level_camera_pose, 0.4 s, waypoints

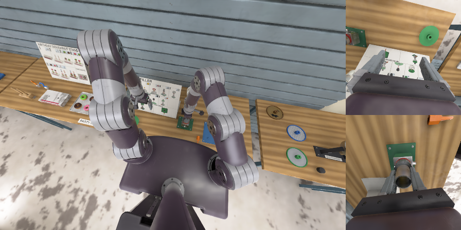R 105 798 371, 0 100 0, -11 0 -99, 38. L -195 666 399, 0 100 0, -97 0 23, 94. Base. Camera 1682, 0 90 44, 100 0 0
R526699343500600500489500401038 L451666350500600500403500523094 B500500500

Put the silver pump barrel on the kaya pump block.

R527699343500600500415500447029
